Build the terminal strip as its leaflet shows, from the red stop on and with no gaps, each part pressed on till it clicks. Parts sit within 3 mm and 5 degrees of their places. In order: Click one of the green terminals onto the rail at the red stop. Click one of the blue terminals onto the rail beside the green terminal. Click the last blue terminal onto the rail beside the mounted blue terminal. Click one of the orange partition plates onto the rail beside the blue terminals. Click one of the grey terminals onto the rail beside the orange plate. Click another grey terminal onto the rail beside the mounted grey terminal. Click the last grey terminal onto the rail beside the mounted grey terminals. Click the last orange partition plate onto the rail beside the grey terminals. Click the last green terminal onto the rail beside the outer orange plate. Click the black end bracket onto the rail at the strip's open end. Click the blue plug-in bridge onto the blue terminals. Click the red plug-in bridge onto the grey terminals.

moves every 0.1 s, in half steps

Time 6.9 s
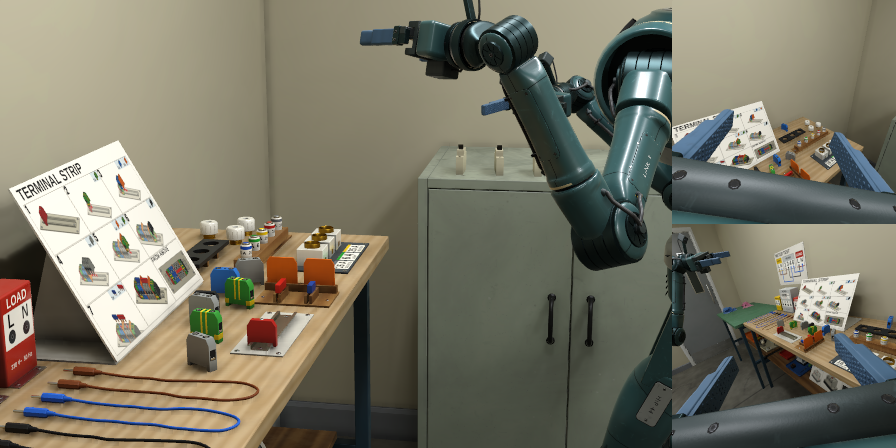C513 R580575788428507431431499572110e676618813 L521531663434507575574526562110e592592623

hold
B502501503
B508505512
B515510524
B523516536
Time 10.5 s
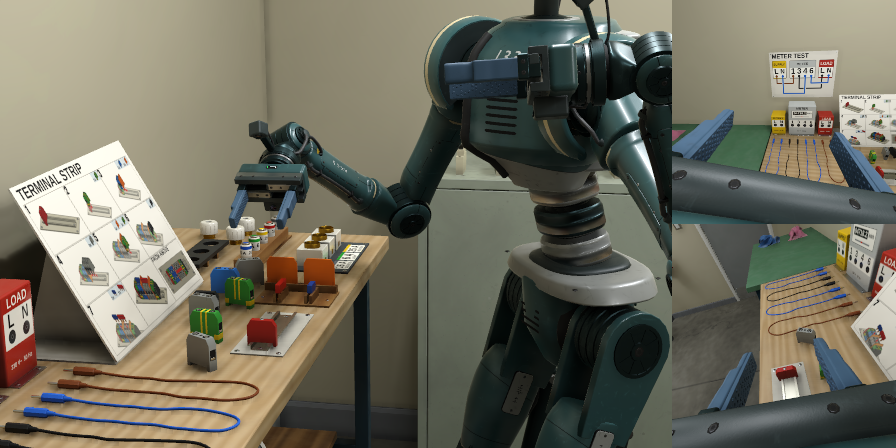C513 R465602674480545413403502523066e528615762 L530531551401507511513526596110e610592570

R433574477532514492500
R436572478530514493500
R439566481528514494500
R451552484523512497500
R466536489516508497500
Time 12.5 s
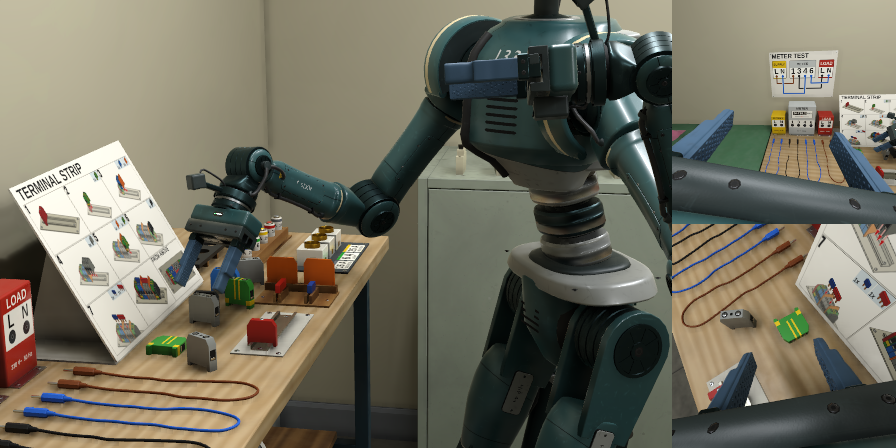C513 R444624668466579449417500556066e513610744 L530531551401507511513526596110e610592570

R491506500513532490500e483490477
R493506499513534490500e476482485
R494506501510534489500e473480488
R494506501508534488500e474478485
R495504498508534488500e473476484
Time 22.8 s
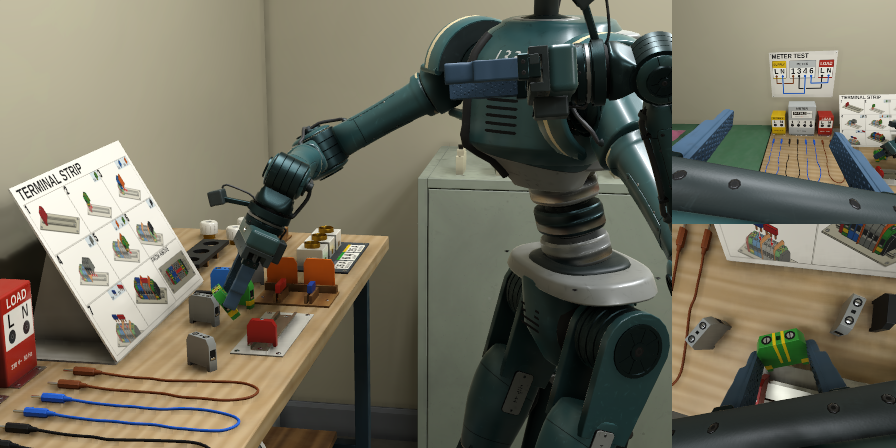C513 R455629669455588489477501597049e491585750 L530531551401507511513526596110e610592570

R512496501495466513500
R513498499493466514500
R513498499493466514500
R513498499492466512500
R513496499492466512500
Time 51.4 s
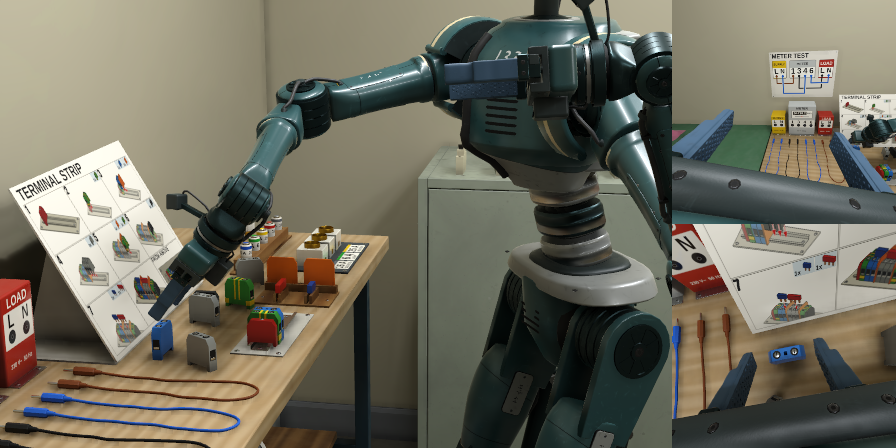C513 R432626654440579513521500598066e485560716 L530531551401507511513526596110e610592570

R496530500
R497540499
R499540498498500501500
R502538499
R500530500
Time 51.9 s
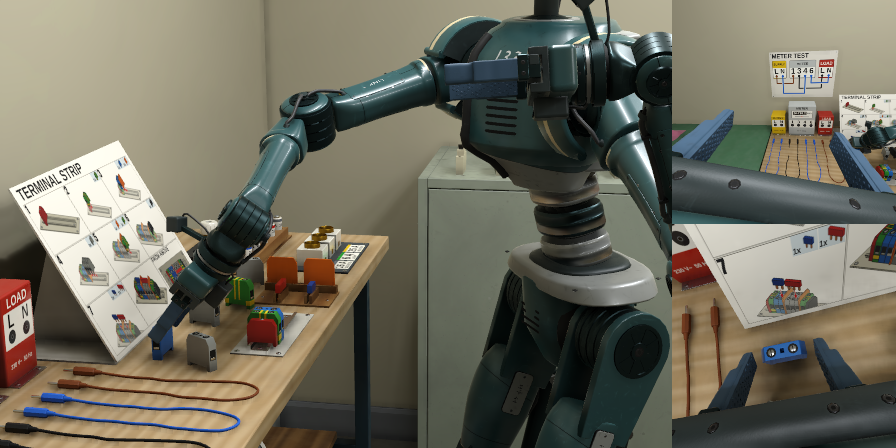C513 R431635654440579513521500598066e487566714 L530531551401507511513526596110e610592570

R500518500
hold
hold
R500500500499500498460
R500500500499500498460
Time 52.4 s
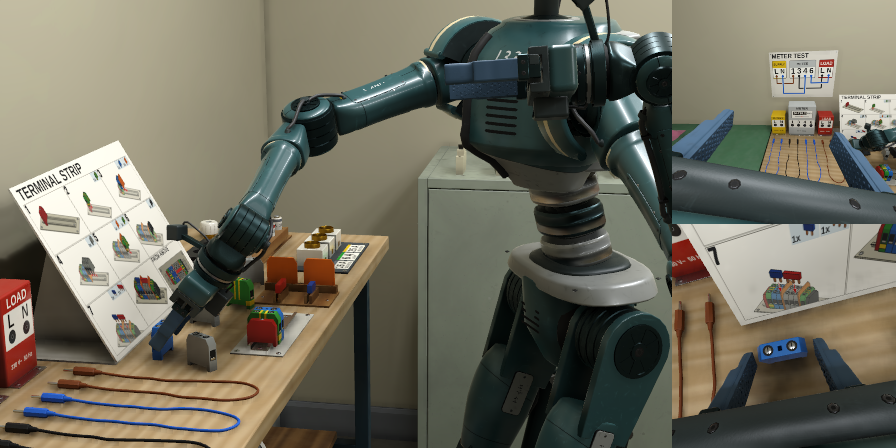C513 R431638654440579512521500598061e487567713 L530531551401507511513526596110e610592570

R500500500500500500460
R500500500500500500460
R500500500500500500460
R500500500500500500490
R500500500500500500490
R500500500500500500490
R500496500
R500474500
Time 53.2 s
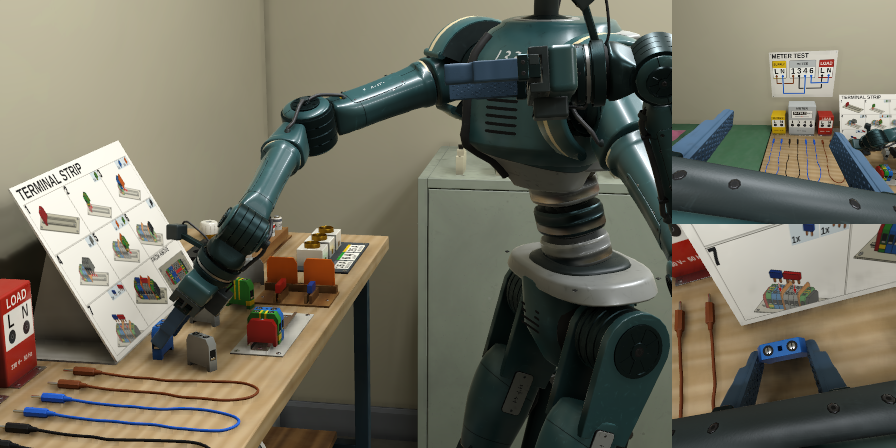C513 R432637654440579513521500598049e487567713 L530531551401507511513526596110e610592570

R500448500
R503422503500496500500e480448524
R510414507500488500500
R516440512500476500500
R526474515500468500500
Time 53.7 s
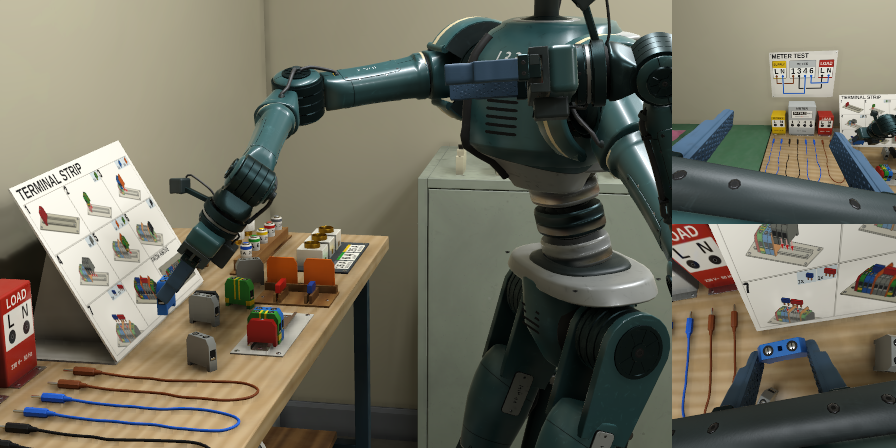C513 R434620655439579505508501600049e482556722 L530531551401507511513526596110e610592570

R530494517501464502500
R531498517500462500500
R531500515500462500500
R531500517500462500500
R531500517500464500500
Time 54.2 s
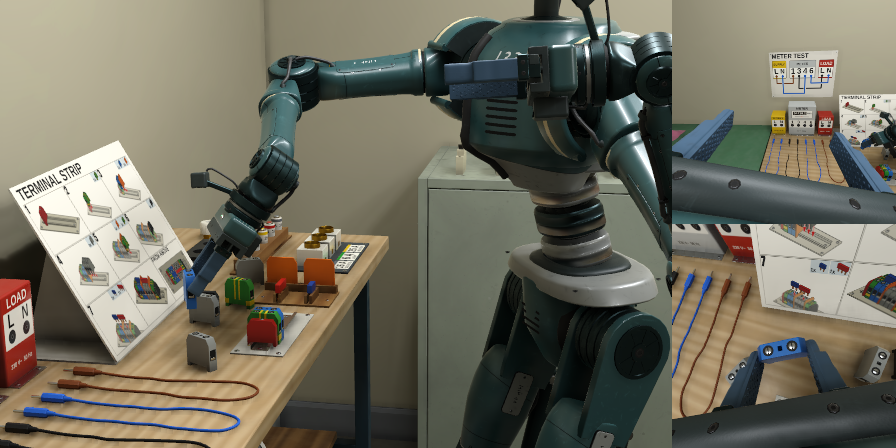C513 R443620660441579483473500596049e480553739 L530531551401507511513526596110e610592570

R531500517500464500500
R531500517500462500500e502484549
R533500516500462500500
R533498516500462500500
R534500518500464500500
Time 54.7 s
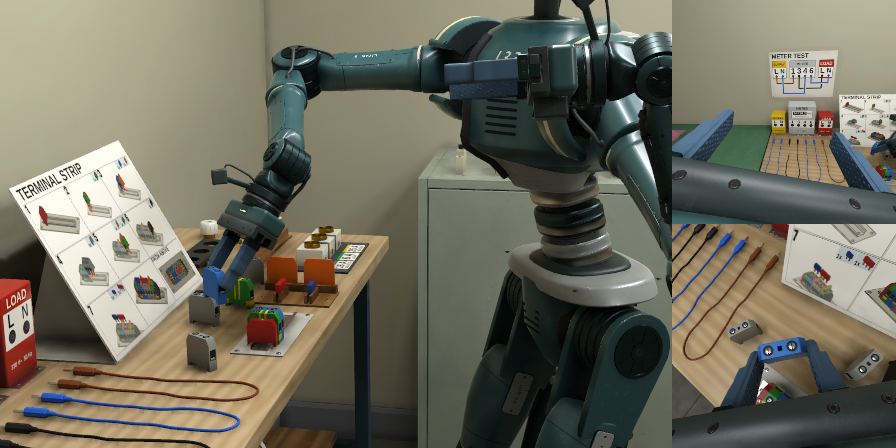C513 R451620664450579464442500581049e481549753 L530531551401507511513526596110e610592570

R532498518499464498500
R534500518499462498500
R534500518498462501500e511484543
R534500518498464501500
R535498519500464500500
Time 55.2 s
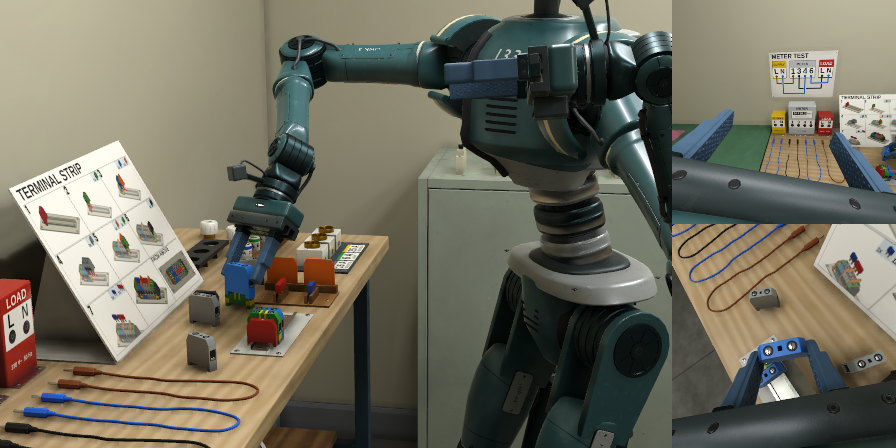C513 R460620669465579449418501557049e484546765 L530531551401507511513526596110e610592570

R535500519500462500500
R535500519500462500500
R535502519500464500500
R531510517500466500500e508490518
R527524512500470500500e505512511
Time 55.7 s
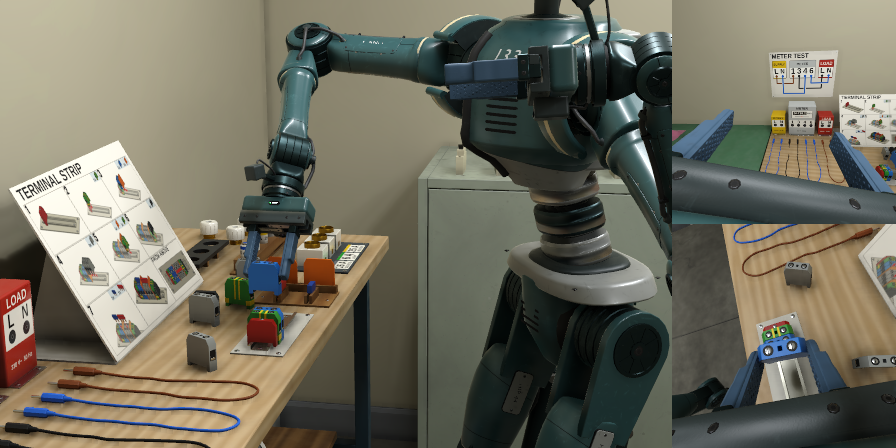C513 R469621674484579440404501527049e487541771 L530531551401507511513526596110e610592570

R515542504500482500500e500532504
R506556495500492500500
R500556491
R499546492
R498526495
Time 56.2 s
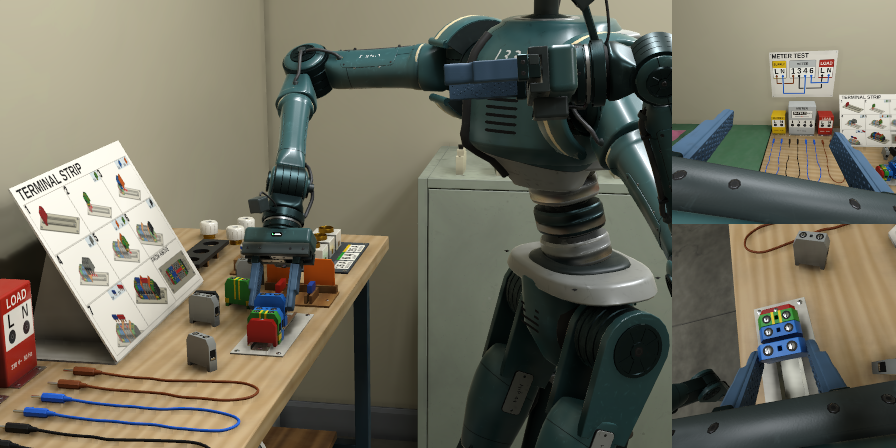C513 R471634672488579440402501521049e486550769 L530531551401507511513526596110e610592570

hold
hold
hold
R499500498
R499502494503500501500
R500504491
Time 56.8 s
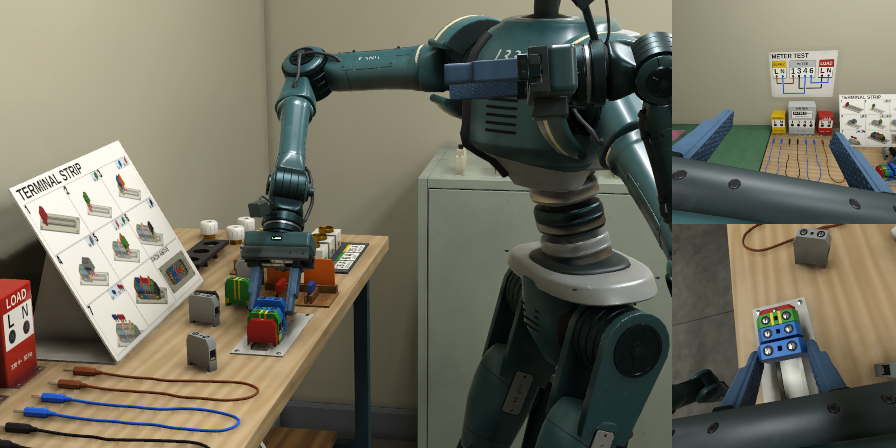C513 R471635671487579441402500521049e486552768 L530531551401507511513526596110e610592570

R499506494503498501500
R499510498
R499510498
R500512500
R501512502
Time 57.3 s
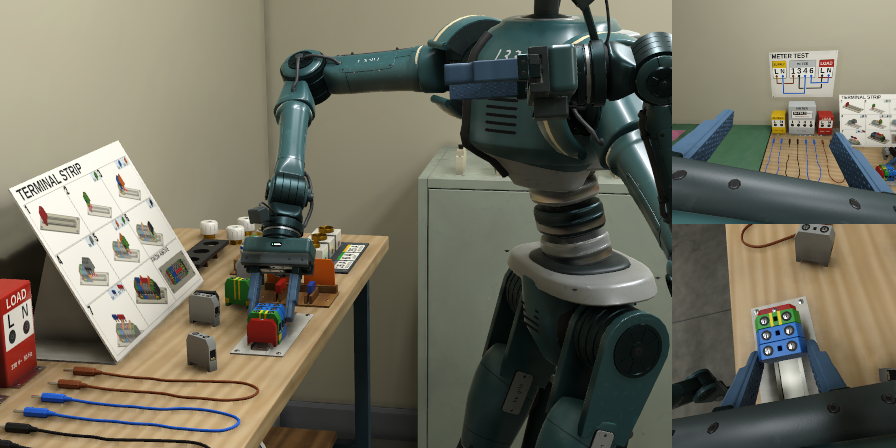C513 R470637671488579441402499520049e485553766 L530531551401507511513526596110e610592570

R501514502502500499500
R499518503504502498500
R499522503
R499528503505500498500
R499532503
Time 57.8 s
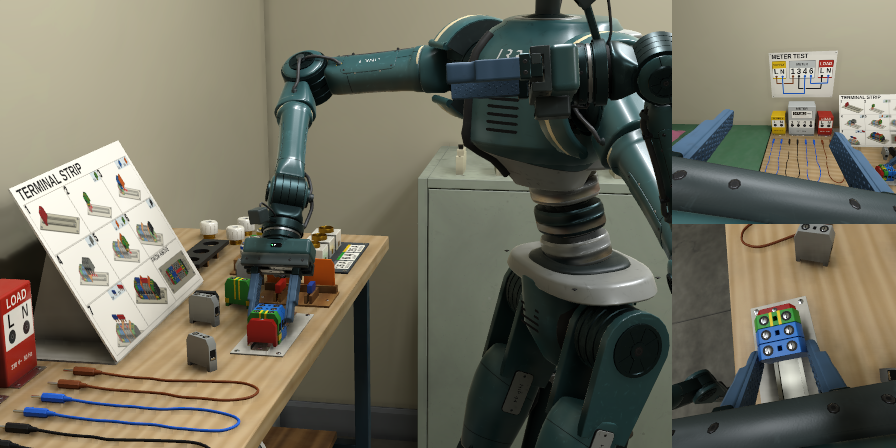C513 R470637670488580441402500520049e485553766 L531531551401507511513526596110e610592570

R499536503506500499500
R499540503
R497502499500500500500
hold
hold
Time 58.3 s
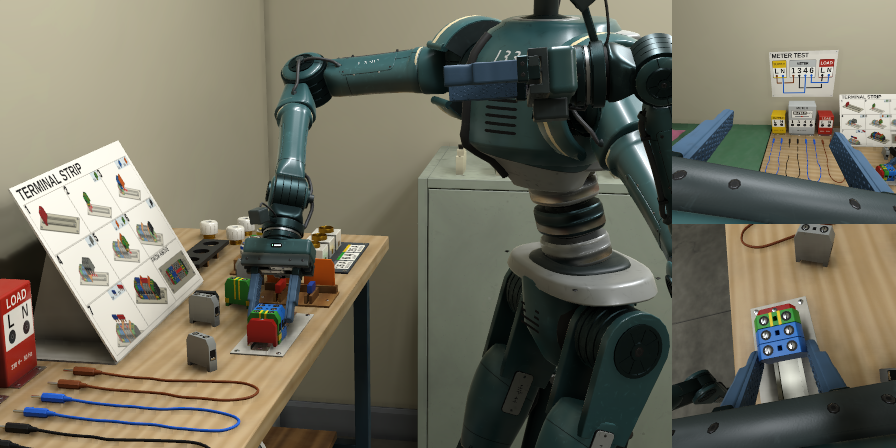C513 R470637670487579440402499520049e485554767 L530532551401507511513526596110e610592570

hold
hold
hold
R500500500500500500500
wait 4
R500500500500500500510
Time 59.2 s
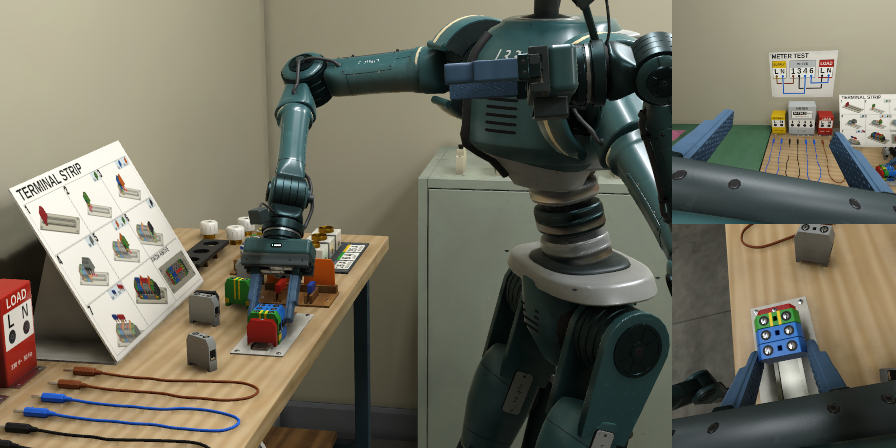C513 R470637670487579440402499520049e485554767 L530531551401507511513526596110e610592570

R500500500500500500508
hold
hold
R499488503
R500466504502500499500
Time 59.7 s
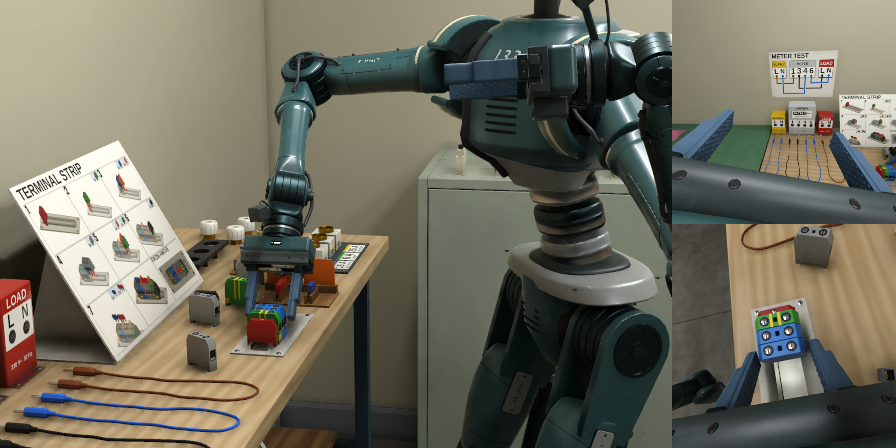C513 R470635671487579440402500520057e485554767 L530531551401507511513526596110e610592570

R503446521500500500504
R512438547
R522448573497500499500e539460579 Le500500500
R529466590496500500500e558482597
R531482598496500500500e578508606
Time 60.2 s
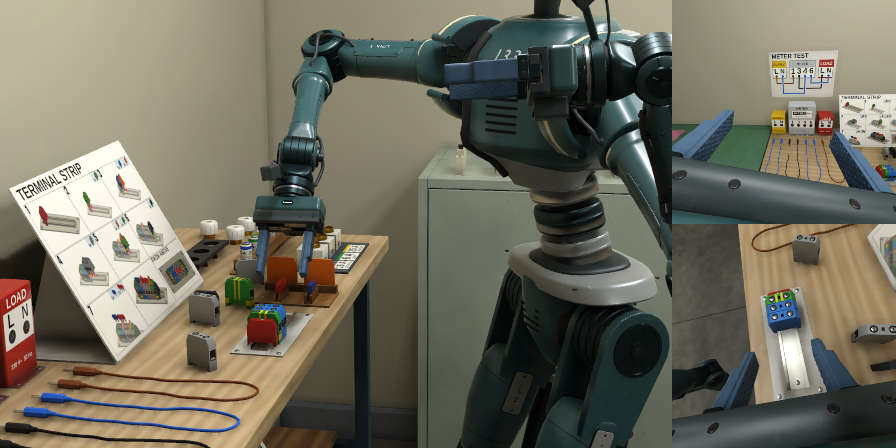C513 R475623688487578439402500520061e494545784 L530531551401507511513526596110e610592570

R532492602496502500500e590516604
R530496603e600512596
R530500601496500502500
R531504598496500502500
R531508598
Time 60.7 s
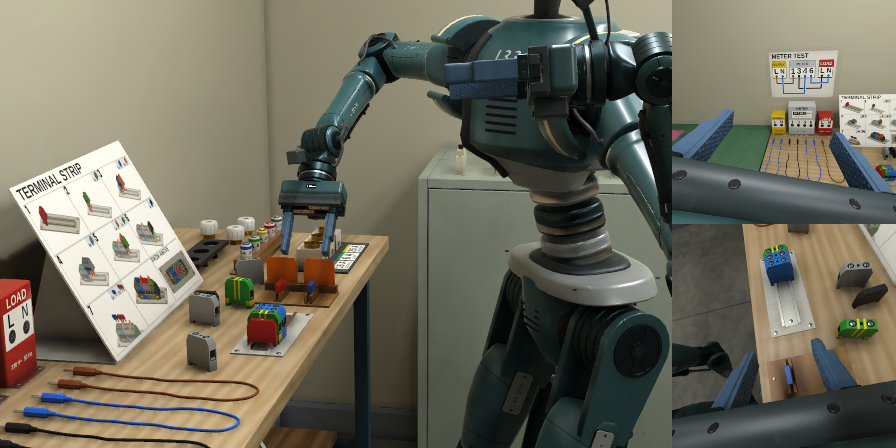C513 R484622715486576436402500521061e522549809 L530531551401507511513526596110e610592570

R526508587498500501500
R518506564
R511504539
R504502518500500500500
R500502504
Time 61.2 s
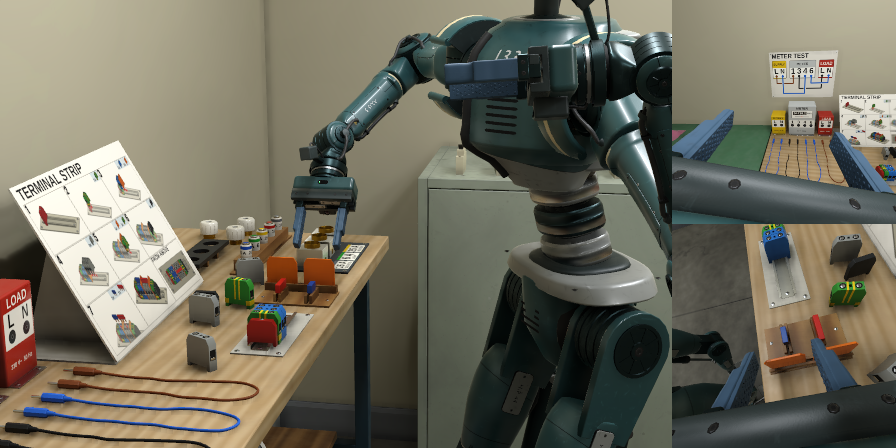C513 R488623728486575435402500521061e540550815 L530531551401507511513526596110e610592570

hold
hold
hold
R506514499504498498500
R510530498506498499500
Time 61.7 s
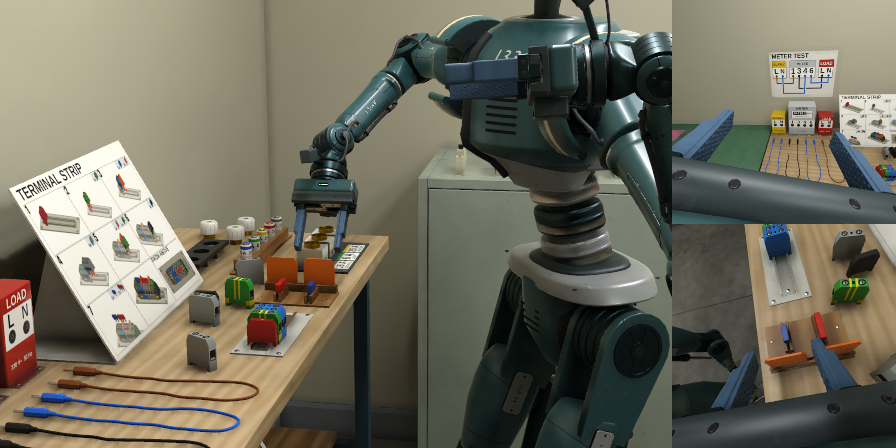C513 R489626727487576436402500520061e539550815 L530531551401507511513526596110e610592570

R508540499
R503540501503500501500
R501536502
R500530500
R500518500
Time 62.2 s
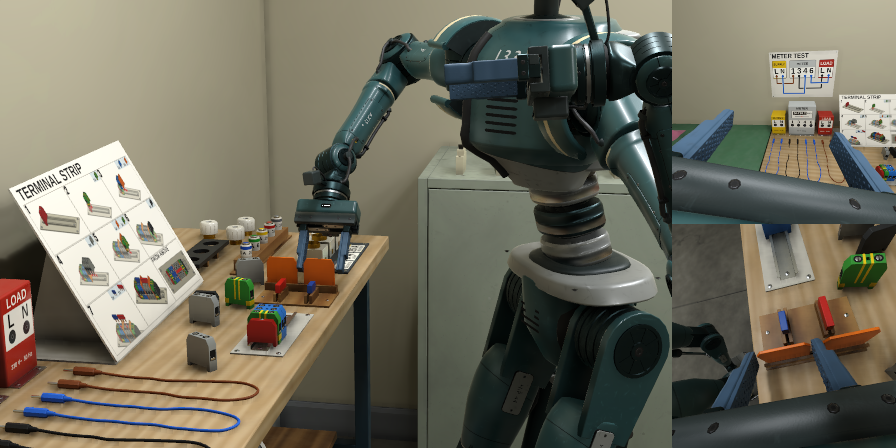C513 R489635727487577438402500520061e532550813 L530531551401507511513526596110e610592570

hold
hold
R500500500502500499460
R500500500500500500460
R500500500500500500460
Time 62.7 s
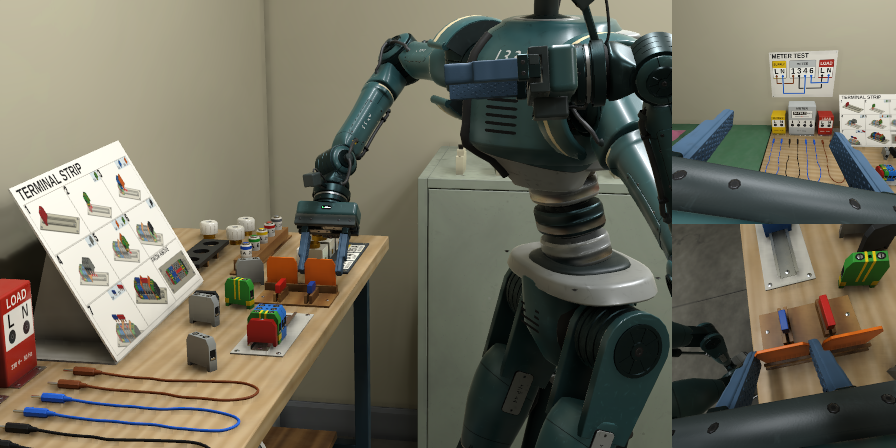C513 R490635727487577438402500520055e532550813 L530531551401507511513526596110e610592570

R500500500500500500490
R500500500500500500490
R500500500500500500490
hold
R500500500
R500496500
R500478500
R498456496
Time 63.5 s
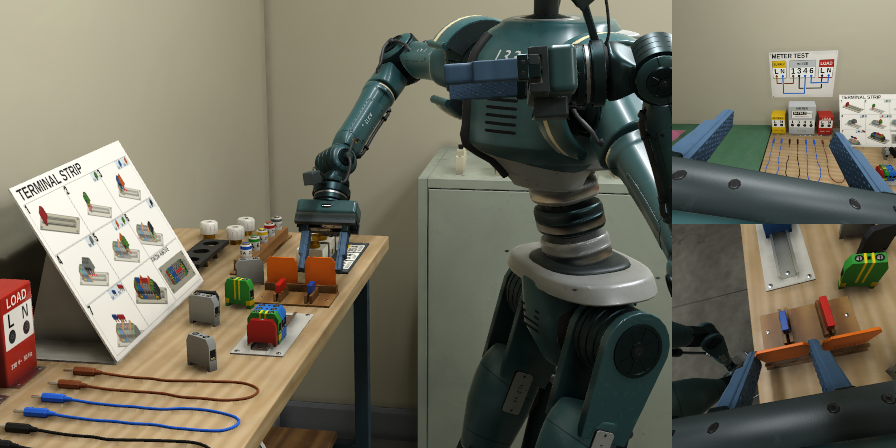C513 R489633727487577438402500520055e533550813 L530531551401507511513526596110e610592570

R491446475
R483448453
R476468427497498499500
R471488410
R468500403496500500500
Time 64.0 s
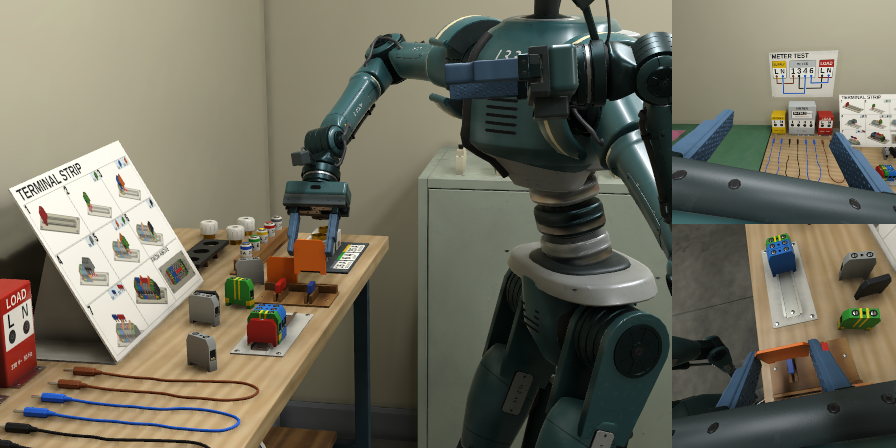C513 R484623713487577437402500520055e522549809 L530531551401507511513526596110e610592570

R468502403e407516439
R468500405e413514433
R469500406498502501500
R467500407496502502500
R469506411
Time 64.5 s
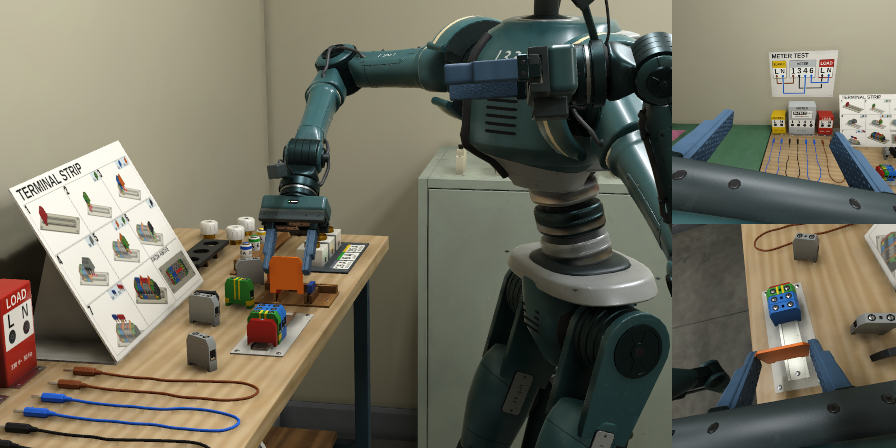C513 R475624687486575435402500521055e499553790 L530531551401507511513526596110e610592570

R474518426
R482530445
R490538467
R495538483
R497524493
